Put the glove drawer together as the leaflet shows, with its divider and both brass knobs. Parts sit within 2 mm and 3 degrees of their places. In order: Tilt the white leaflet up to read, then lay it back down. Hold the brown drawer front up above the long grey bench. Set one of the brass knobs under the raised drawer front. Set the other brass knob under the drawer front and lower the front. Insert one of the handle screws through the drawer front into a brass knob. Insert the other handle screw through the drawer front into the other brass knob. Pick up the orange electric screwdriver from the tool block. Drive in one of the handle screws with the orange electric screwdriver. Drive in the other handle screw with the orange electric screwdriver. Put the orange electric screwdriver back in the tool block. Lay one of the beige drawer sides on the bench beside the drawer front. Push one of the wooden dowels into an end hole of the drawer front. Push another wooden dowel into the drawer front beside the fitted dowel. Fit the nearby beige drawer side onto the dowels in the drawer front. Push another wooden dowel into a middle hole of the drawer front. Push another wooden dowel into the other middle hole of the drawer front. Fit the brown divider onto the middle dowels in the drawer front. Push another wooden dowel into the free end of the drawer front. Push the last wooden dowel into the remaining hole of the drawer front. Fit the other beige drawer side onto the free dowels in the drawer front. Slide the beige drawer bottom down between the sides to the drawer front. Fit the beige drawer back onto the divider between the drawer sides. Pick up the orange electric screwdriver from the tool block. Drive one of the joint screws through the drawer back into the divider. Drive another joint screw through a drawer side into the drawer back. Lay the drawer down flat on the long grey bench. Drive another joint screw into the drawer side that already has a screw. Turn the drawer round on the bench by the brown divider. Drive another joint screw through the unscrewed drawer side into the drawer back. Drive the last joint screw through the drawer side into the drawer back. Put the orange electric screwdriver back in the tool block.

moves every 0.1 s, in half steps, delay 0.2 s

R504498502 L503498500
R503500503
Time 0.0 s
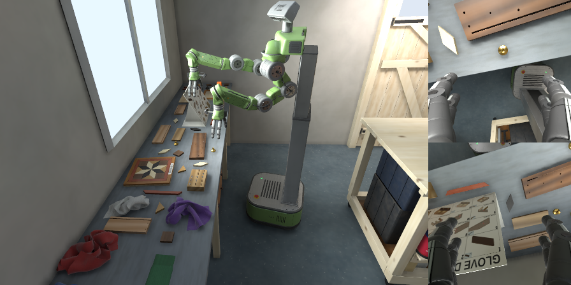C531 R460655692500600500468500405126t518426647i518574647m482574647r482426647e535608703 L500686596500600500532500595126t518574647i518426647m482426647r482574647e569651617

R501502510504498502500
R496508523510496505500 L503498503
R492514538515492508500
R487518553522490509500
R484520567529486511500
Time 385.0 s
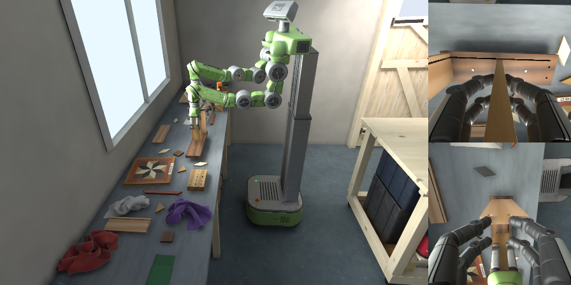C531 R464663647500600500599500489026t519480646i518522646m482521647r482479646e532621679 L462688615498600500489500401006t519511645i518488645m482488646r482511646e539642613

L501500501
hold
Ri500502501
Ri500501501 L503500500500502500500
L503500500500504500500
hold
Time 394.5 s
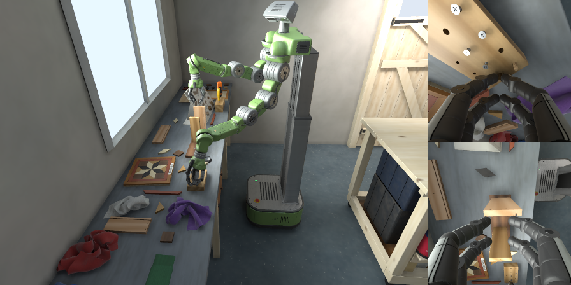C531 R465654646500600500599500489026t518479647i518522647m482521647r482479646e532614679 L463714507471593476564500423002t519509648i518491648m482493647r482507647e540651572

L503476500i500506498r500496498
L503468503
L503462503t500495498i500507497
L503460503
L503460503
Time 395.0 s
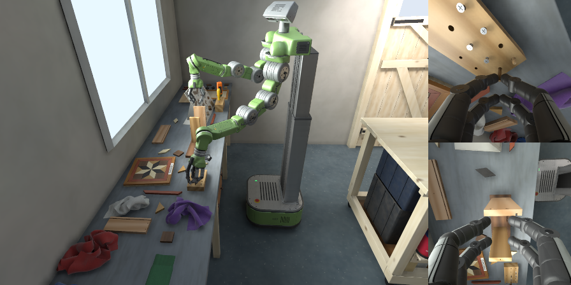C531 R465654646500600500599500489026t518479647i518522647m482521647r482479646e532614679 L462710507471593476564500423001t519508647i518491647m482494646r482507646e540650572

L501464507500502500500
L499464523501508499500
L498466548501516499500
L495468579500524500500
L494468605500532500500
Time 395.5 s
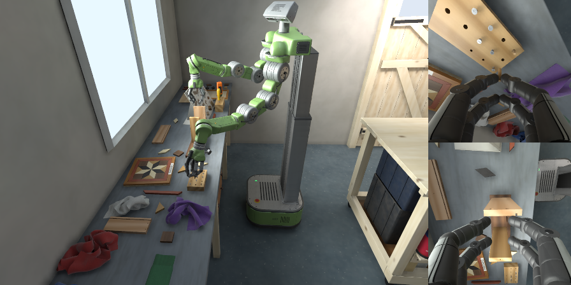C531 R465654646500600500599500489026t518479647i518522647m482521647r482479646e532614679 L462701510471593478561500421001t519508647i518491647m482494646r482507646e540648573

L493472621500540497500
L493480630501542499500
L492490634501544499500t500494498i500508497r500494498
L492498634501544499500i500509497m500506498
L493504633500544500500t500494497i500510496
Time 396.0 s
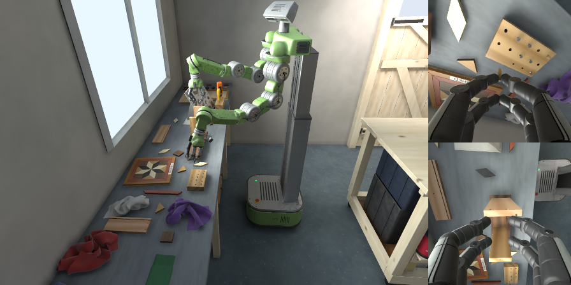C531 R465654647500600500599500489026t518479647i518522647m482521647r482479646e532614679 L460694539466593487534499406001t519508647i518491647m482494646r482507646e545652585

L494512631501544501500r500494497
L495520623503540500500i500509496
L495524606503534500500
L498532576501524501500i500508497r500495498
L499538542501514501500t500495498i500507497m500505498
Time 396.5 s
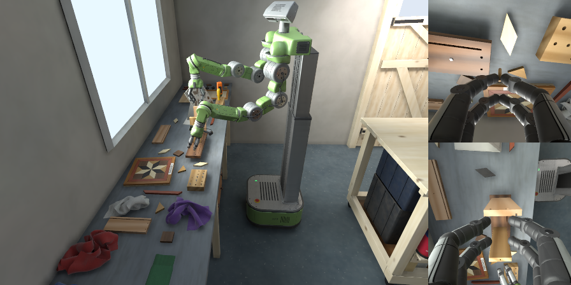C531 R465654646500600500599500489026t518479647i518522647m482521647r482479646e532614679 L458697572463593500497499400001t519508647i518491647m482494646r482506646e551656597

L501532518m500504498r500496498
hold
hold
hold
hold
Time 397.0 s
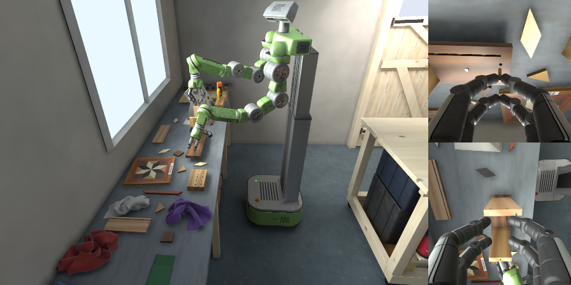C531 R465654646500600500599500489026t518479647i518522647m482521647r482479646e532614679 L457704580463593504488500401001t519508647i518491647m482494646r482507646e553660601

L503502500
L503508500
L503512500
L503510500
L503506500
hold
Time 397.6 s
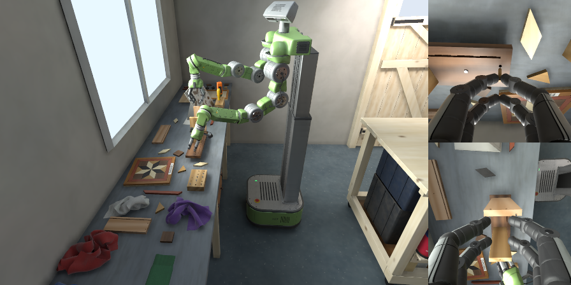C531 R465654646500600500599500489026t518479647i518522647m482521647r482479646e532614679 L457706580463593504488500401001t519508647i518491647m482494646r482507646e553660600

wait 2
L503498503
L503500503
L503504503
L503506503
hold
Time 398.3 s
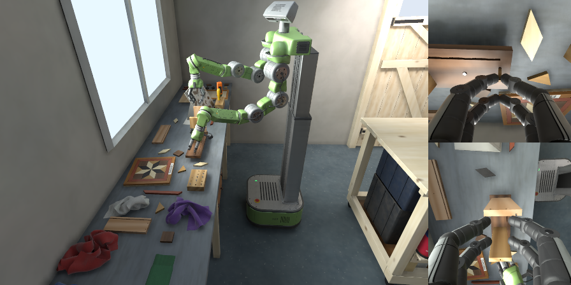C531 R465654646500600500599500489026t518479647i518522647m482521647r482479646e532614679 L457707580463593504488500401001t519508647i518491647m482494646r482507646e553661601

hold
hold
L501504501
L501506501
L503506503
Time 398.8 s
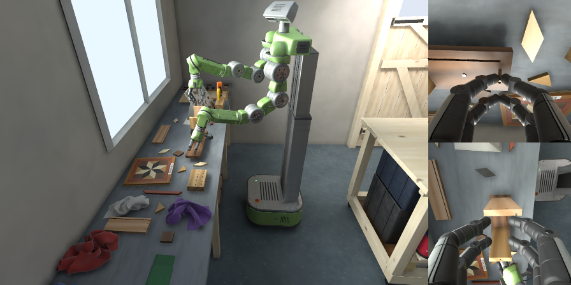C531 R465654646500600500599500489026t518479647i518522647m482521647r482479646e532614679 L457708580463593504488500401001t519509647i518491647m482494646r482507646e553661601

hold
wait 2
L501498501t500494498m500505498r500494498
hold
hold
Li500508497
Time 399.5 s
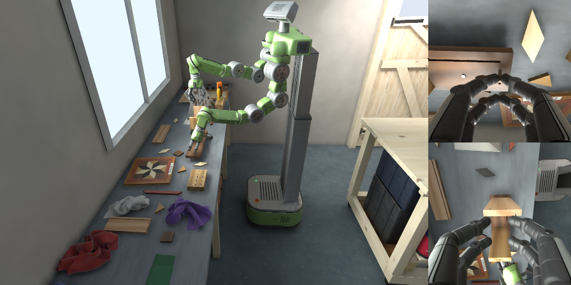C531 R465654646500600500599500489026t518479647i518522647m482521647r482479646e532614679 L457708580463593504488500401001t519509647i518491647m482494646r482506646e553661601

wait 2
L501498501
hold
Lt500496498i500505498m500504498r500496498
Lt500499500i500502500m500501500r500499500
Lt500501500i500499500m500499500r500501500
Lt500502500i500499500m500498500r500502500
Lt500502500i500498500m500498500r500502500
Lt500502500i500498500m500497500r500503500
Lt500506500i500494500m500494500r500506500
Lt500505499m500493500r500506500
Lr500505500
hold
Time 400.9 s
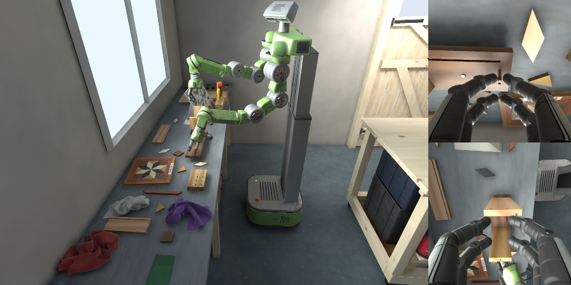C531 R465654646500600500599500489026t518479647i518522647m482521647r482479646e532614679 L457708580463593504488500401009t519513648i518488647m482490646r482511646e553661601

hold
Li500500499
L504492502
L504474502
L506458492500498500500
L510452466500488500500
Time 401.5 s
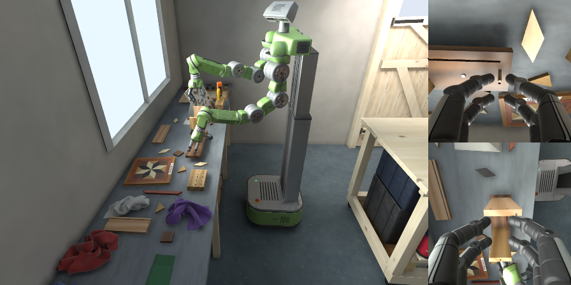C531 R465654646500600500599500489026t518479647i518522647m482521647r482479646e532614679 L457708580463593504488500401016t519516647i518484646m482484646r482515646e553661601

L518458437499478501500
L524466409499470501500
L525472392499464499500
L524482382500460497500
L522494380500460497500
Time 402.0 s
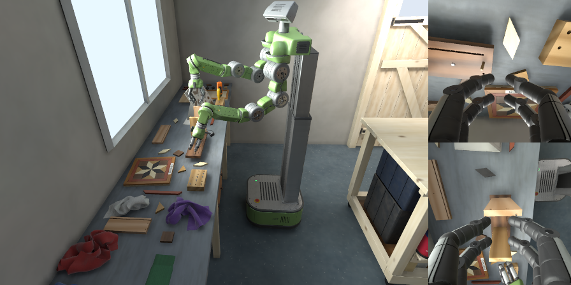C531 R465654646500600500599500489026t518479647i518522647m482521647r482479646e532614679 L460698567462593499502500400016t519516647i518484646m482484646r482515646e553658597

L522508380499460499500
L521518382499460499500
L521528385499462499500
L521536387499464501500
L519538397497466503500
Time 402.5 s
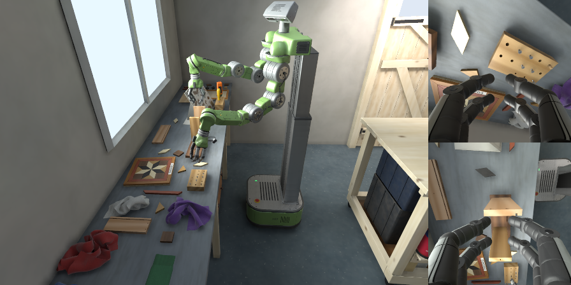C531 R465654646500600500599500489026t518479647i518522647m482521647r482479646e532614679 L466698536467594487536500407016t519516647i518484646m482484646r482515646e549654587

L516536411497470503500
L512528431497476503500
L510520452497484503500
L505508476499492501500
hold
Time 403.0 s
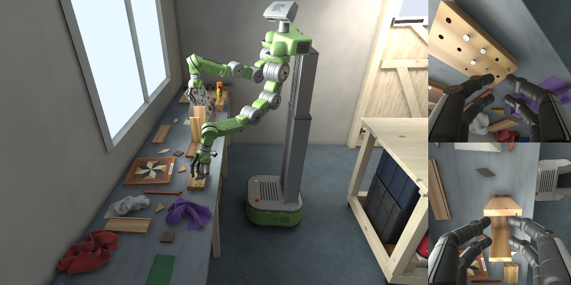C531 R465654646500600500599500489026t518479647i518522647m482521647r482479646e532614679 L470708510471593478561500421016t519516647i518484646m482484646r482515646e546652575

hold
hold
hold
L503500503
L501512501497498500500
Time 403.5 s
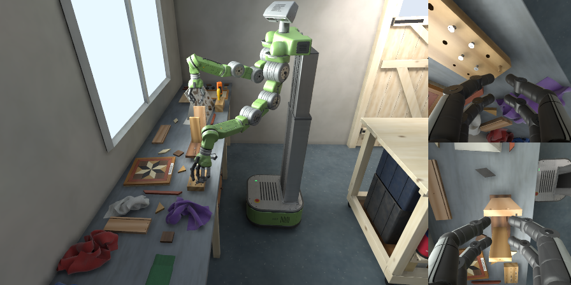C531 R465654646500600500599500489026t518479647i518522647m482521647r482479646e532614679 L470709507471593477564500423016t519516647i518484646m482484646r482515646e545652574

L501522501
L501524504
L503518503
L503512503
hold
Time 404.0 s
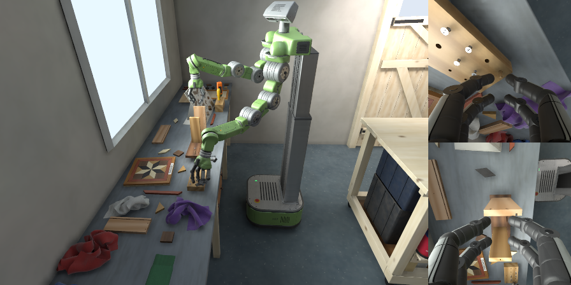C531 R465654646500600500599500489026t518479647i518522647m482521647r482479646e532614679 L470713507472593476564499423016t519516647i518484646m482484646r482515646e545653574

hold
Lt500498500i500502500m500502500r500498500
Lt500495500i500504500m500505500r500496500
hold
Lt500495500i500504500m500505500r500496500
Lt500495500i500504500m500505500r500496500
Lt500495500i500504500m500505500r500496500
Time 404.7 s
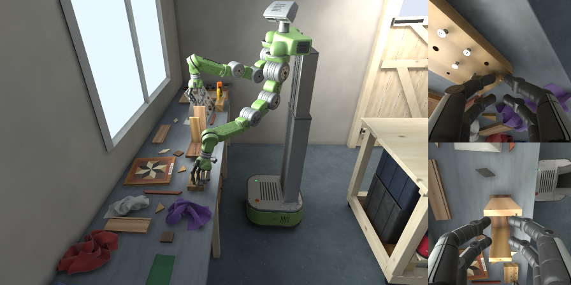C531 R465654646500600500599500489026t518479647i518522647m482521647r482479646e532614679 L470714507472593475564499423010t519513647i518487646m482488647r482513646e545653574

Lt500495500i500504500m500505500r500496500
Lt500500499i500499500m500504500r500495500
L501500501t500498499i500502499m500502499r500499499
Lt500494498i500508497m500506497r500494497
L501498501t500494498m500507496
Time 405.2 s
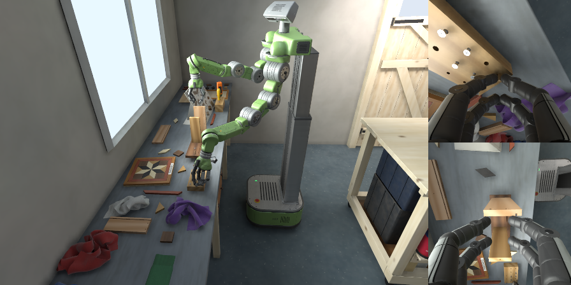C531 R465654646500600500599500489026t518479647i518522647m482521647r482479646e532614679 L470714507472593475564499423003t518509647i518489647m482494647r482508647e545653574

L501492501
L501482501
L501470501i500506498m500505498r500495498
L504462502t500496498i500505498m500503498r500496498
L503460503
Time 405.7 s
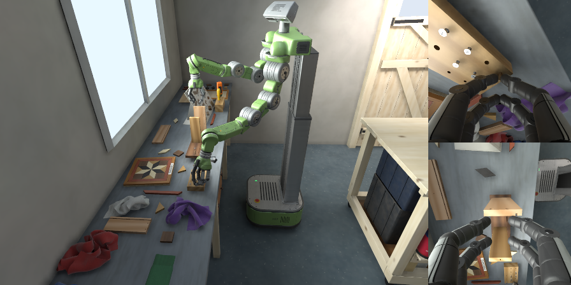C531 R465654646500600500599500489026t518479647i518522647m482521647r482479646e532614679 L470713507472593476564499423002t518508647i518490647m482495646r482507646e545653574

L503460503
L501462507500502500500m500504499
L497464517500506500500
L489466541501514499500
L482466569501522499500
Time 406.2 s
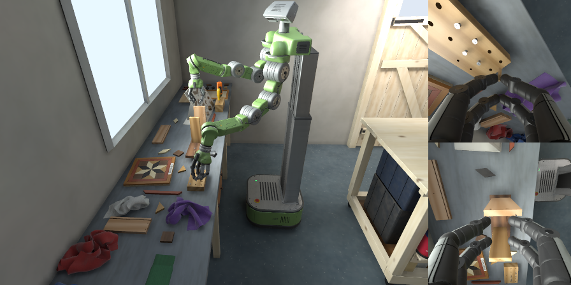C531 R465654646500600500599500489026t518479647i518522647m482521647r482479646e532614679 L470704507472593475564499423002t518508647i518490647m482494646r482507646e545651575

L474466598501530499500
L469470616501536499500
L465478626500540500500
L463486630500542500500i500506498m500505498
L463494633501542499500t500495498i500507497r500495498
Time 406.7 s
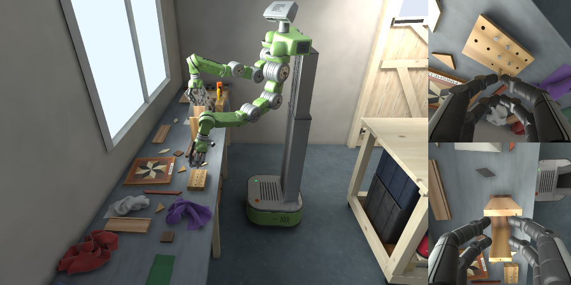C531 R465654646500600500599500489026t518479647i518522647m482521647r482479646e532614679 L464696526468593482546499411002t518508647i518490647m482494646r482507646e546651582

L465500632503542500500i500508497m500506497r500494498
L465506632503542500500
L468514629501542501500
L472520614501536501500
L479528591501528501500
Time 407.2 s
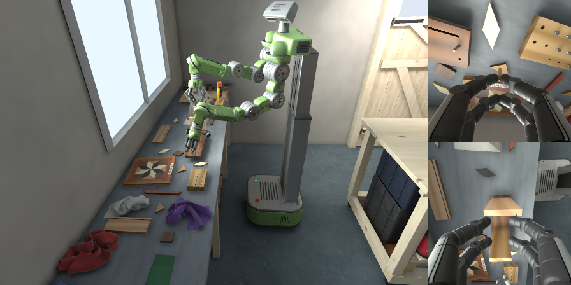C531 R465654646500600500599500489026t518479647i518522647m482521647r482479646e532614679 L454695560464593495511499401002t518508647i518490646m482495646r482507646e546653594

L487534559501518501500i500507497m500505498r500495498
L493536531501510501500t500496499i500505498m500504499r500497499
L500524511
hold
Lt500496498m500504498
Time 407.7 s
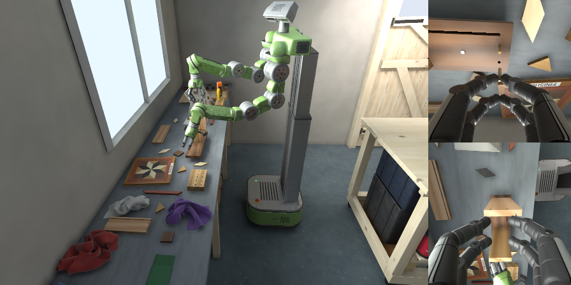C531 R465654646500600500599500489026t518479647i518522647m482521647r482479646e532614679 L449703581463593504489500401002t518508647i518490646m482494646r482507646e545656599

hold
hold
L503502500
L503508500
L503512500
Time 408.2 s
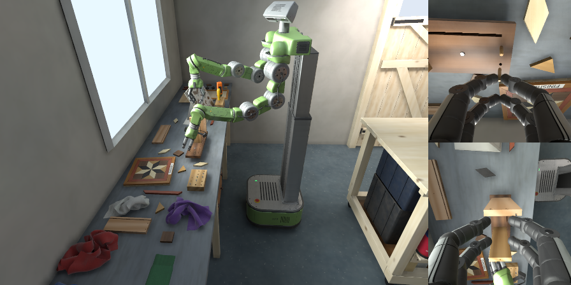C531 R465654646500600500599500489026t518479647i518522647m482521647r482479646e532614679 L449704581463593504489500401002t518508647i518490647m482494646r482507646e546656599

L503510500
hold
hold
hold
L501500501
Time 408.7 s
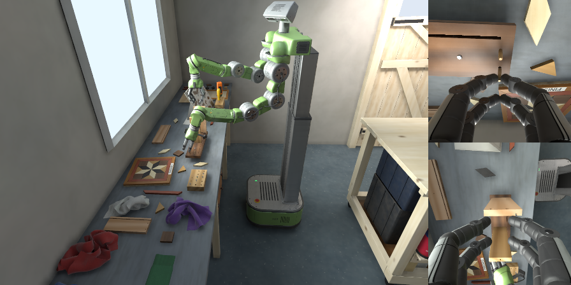C531 R465654646500600500599500489026t518479647i518522647m482521647r482479646e532614679 L449707581463593504489500401002t518508647i518490647m482494646r482507646e546657599

L501504501
L501506501
L503506500
hold
hold
hold
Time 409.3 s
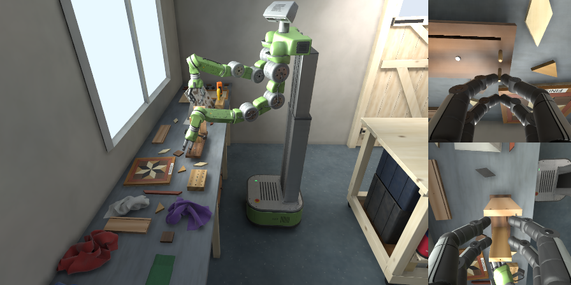C531 R465654646500600500599500489026t518479647i518522647m482521647r482479646e532614679 L449708580463593504489500401002t518508647i518490647m482494646r482507646e546658599

L503504503
L501506501t500498499r500496498
hold
Li500503499m500505498
L503498503t500497499i500504499r500495498
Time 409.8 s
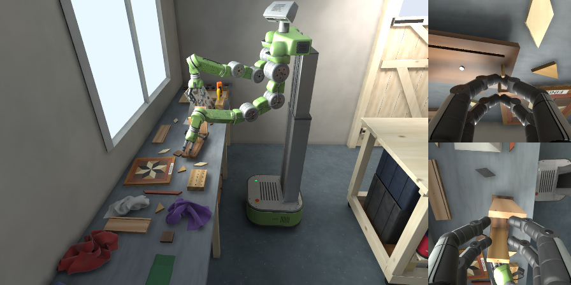C531 R465654646500600500599500489026t518479647i518522647m482521647r482479646e532614679 L449709580463593504489500401000t518506646i518493646m482494646r482507646e546658599

Li500505498m500506497r500494498
hold
Lt500500499i500501499m500502499r500498499
Lt500505500i500495500m500495500r500504500
Lt500509501i500491501m500490501r500508501
Lt500508501r500508500
hold
Lt500502500m500497500r500503500
hold
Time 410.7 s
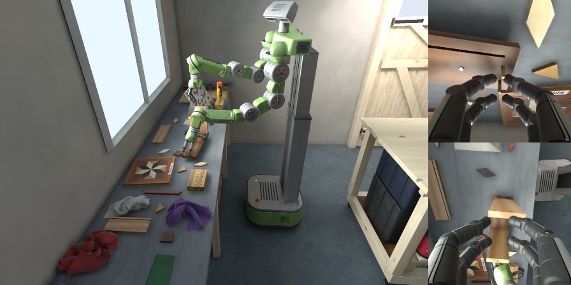C531 R465654646500600500599500489026t518479647i518522647m482521647r482479646e532614679 L449709580463593504489500401012t518514647i518486646m482487647r482513646e546658599

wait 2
L501494501
L503478503
L503458503
L503446503
L503444503
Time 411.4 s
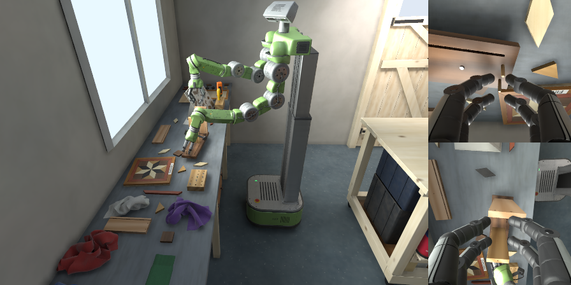C531 R465654646500600500599500489026t518479647i518522647m482521647r482479646e532614679 L449708580463593504489500401015t518516647i518484647m482484647r482516646e546657599

L503452503
L503462500
L503478500
hold
L501496501
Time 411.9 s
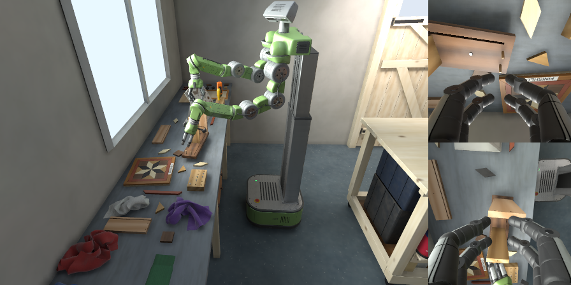C531 R465654646500600500599500489026t518479647i518522647m482521647r482479646e532614679 L449696581463593504489500401015t518516647i518484647m482484647r482516646e545653599

hold
hold
B501503502
B503509504
B505516508
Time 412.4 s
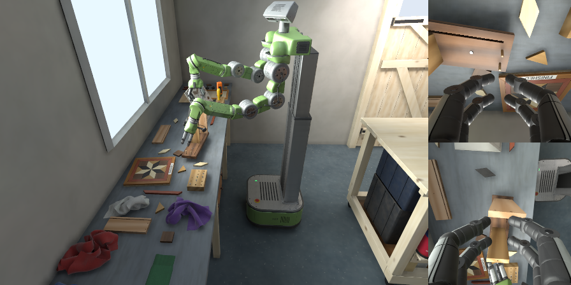C531 R465654646500600500599500489026t518479647i518522647m482521647r482479646e532614679 L449695580463593504489500401015t518516647i518484647m482484647r482516646e545653599

B506523511
B508530514
B510536517
B512541520
L501500499 B513546522
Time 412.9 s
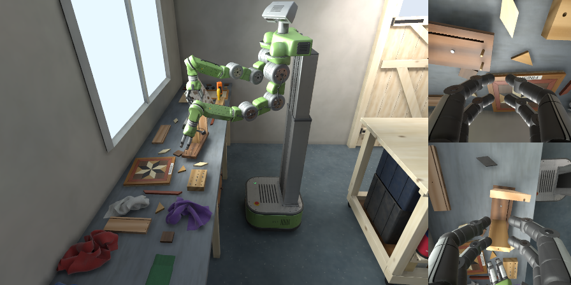C531 R462654634500600499600500492026t518479647i518522647m482521647r482479646e528614667 L448694567463593503492500400015t518516647i518484647m482484647r482516646e543653588

B514551524
B514554526
B515557528
B516560529
B517562530
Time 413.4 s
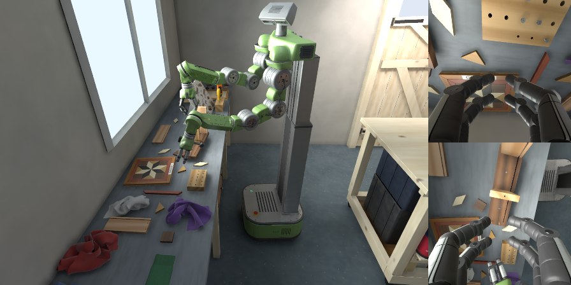C531 R455654598500600500600500500026t518479647i518522647m482521647r482479646e518614637 L446695530463593500500500400015t518516647i518484647m482484647r482516646e540653559

B517563530
B517563530
B516562529
B516560529
B515558528
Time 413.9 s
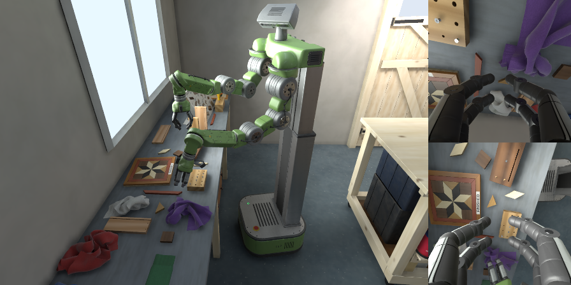C531 R451654549500600500599500511026t518479647i518522647m482521647r482479646e510614596 L450695482463593496511500401015t518516647i518484647m482484647r482516646e540653521

B515555527
B514552525
B513547523
B512542520
B510537518
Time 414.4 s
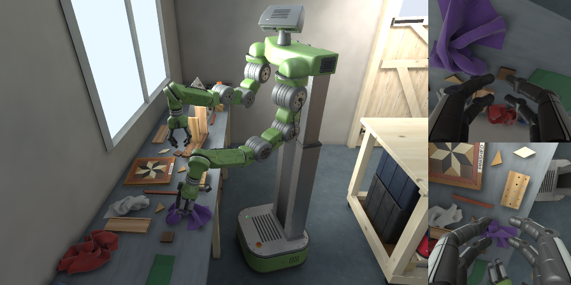C531 R453654505500600500598500521026t518479647i518522647m482521647r482479646e507614557 L458695438464593492521500402015t518516647i518484647m482484647r482516646e544653486

B509531515
B507525512
B505518509
B503512506
hold
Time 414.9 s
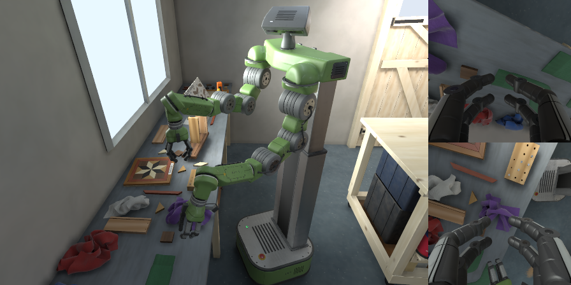C531 R456654478500600500596500527026t518479647i518522647m482521647r482479646e506614533 L465695411464593490527500404015t518516647i518484647m482484647r482516646e548653464

B503504502
B507509505
B513517509
B518525513
B523532517
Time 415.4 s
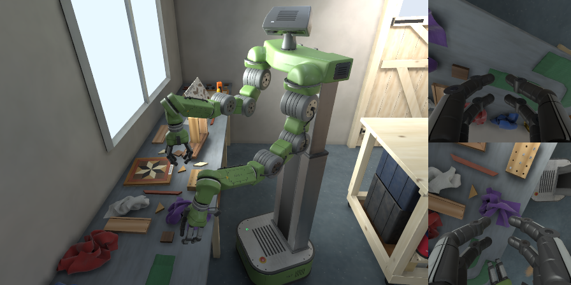C531 R456653473500600499596500528026t518479647i518522647m482521647r482479646e506614527 L467694405464593489528500404015t518516647i518484647m482484647r482516646e548653459

B528539520
B532544523
B535548525
B537552528
B539555530
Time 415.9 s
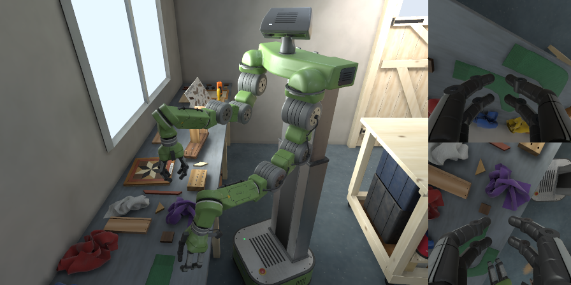C531 R454654443500600500594500534026t518479647i518522647m482521647r482479646e500614502 L469695377465593487534500406016t518516647i518484647m482484647r482516646e546653436

B541558531
B542559531
B543560532
B542559532
B541558531
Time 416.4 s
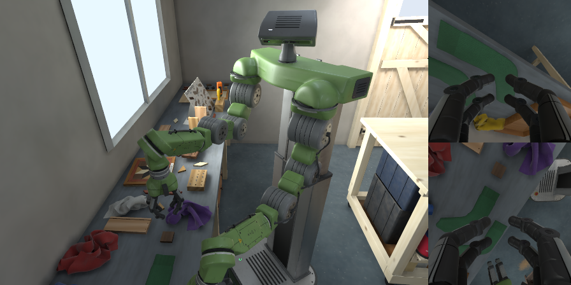C531 R454654396500600500590500544026t518479647i518522647m482521647r482479646e494614459 L476695331467593484544500410016t518516647i518484647m482484647r482516646e547653399

B539556529
B537552527
B535548525
B531543523
B527538520
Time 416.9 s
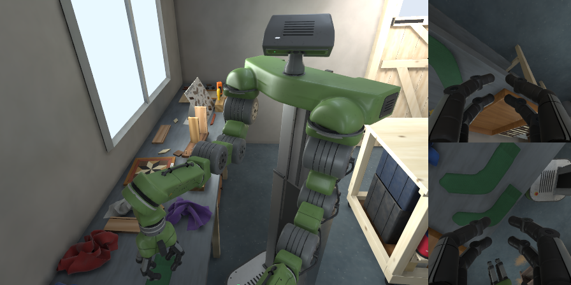C531 R460654347500600500584500554026t518479647i518522647m482521647r482479646e492614415 L489695286469593480554500416016t518516647i518484647m482484647r482516646e552653361

B523531517
B518524513
B513517510
B507510506
hold
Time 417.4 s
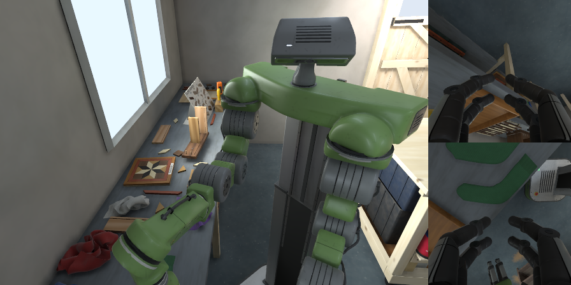C531 R466654317500600500580500559026t518479647i518522647m482521647r482479646e494614387 L499695257470593478559500419016t518516647i518484647m482484647r482516646e557653337

hold
hold
hold
hold
hold
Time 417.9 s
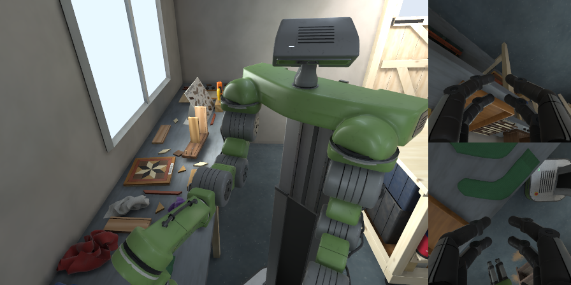C531 R467653314500600500580500560026t518479647i518522647m482521647r482479646e494614383 L501694255470593477560500420016t518516647i518484647m482484647r482516646e558653334

hold
hold
hold
hold
R484508526500512500500t500499500m500501500r500499500
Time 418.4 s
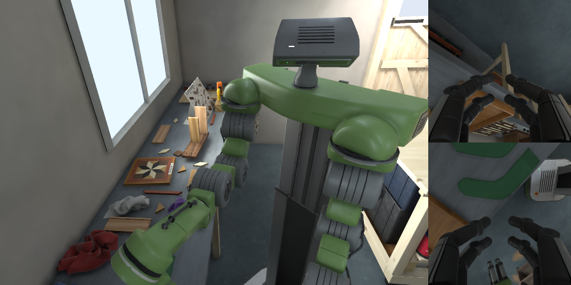C531 R468654313500600500580500560026t518479647i518522647m482521647r482479646e494614383 L501695254470593478560500420016t518516647i518484647m482484647r482516646e558653334

R463520548503524500500t500493500i500506500m500507500r500493500
R444530575503534500500t500488500i500512500m500512500r500488500
R434534590503542500500t500484500i500516500m500516500r500484500
R430538601504548499500t500483500i500518500m500518500r500482500
R430538604504550499500t500482500i500518500m500518500r500482500
